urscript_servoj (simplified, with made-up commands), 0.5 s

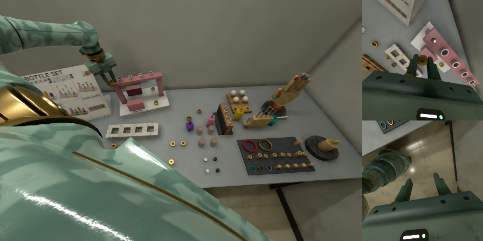R joints 83 84 -87 126 117 -103 43, 331 -378 273, -1 0 -100, 51 -86 -1, 54. L joints 6 98 -27 83 124 -80 94, 324 631 236, 1 -1 -100, 99 -13 1, 23. Torso joints 438. Base. Head 35 56. Camera 94 41 663, 46 32 -83, 57 -82 0
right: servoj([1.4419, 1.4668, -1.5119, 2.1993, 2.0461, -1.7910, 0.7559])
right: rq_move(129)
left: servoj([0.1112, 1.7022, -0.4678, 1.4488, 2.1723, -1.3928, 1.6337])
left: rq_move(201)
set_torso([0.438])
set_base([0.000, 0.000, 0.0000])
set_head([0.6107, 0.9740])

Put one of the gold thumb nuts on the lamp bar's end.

left: servoj([0.3231, 1.3912, -0.2494, 1.1474, 1.9835, -1.8321, 2.2661])
left: rq_move(255)
set_base([0.000, 0.000, -0.0002])
set_head([0.6097, 0.9743])
